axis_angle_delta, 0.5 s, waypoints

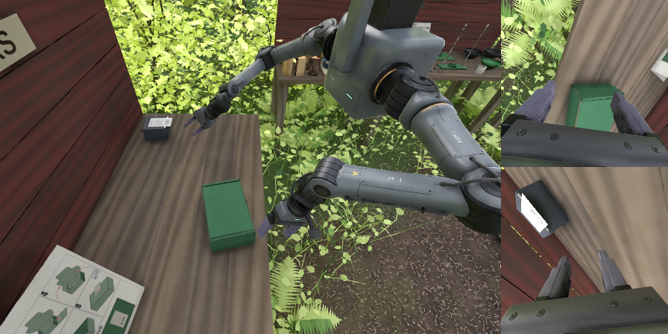R 653 -288 110, 76 -10 -64, -53 48 -70, 45. L 434 373 165, 43 1 -90, 90 1 43, 88. Base. Camera 612 731 855, -18 -68 -72, -97 23 2

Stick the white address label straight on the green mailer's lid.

right position: 4.3 -11.2 0.1; rotation: -0.82 -0.27 0.51 24.3; gripper: 3.6
left position: -1.2 8.4 1.8; rotation: 0.57 0.18 0.80 0.1
base: 0.0 0.0 0.0
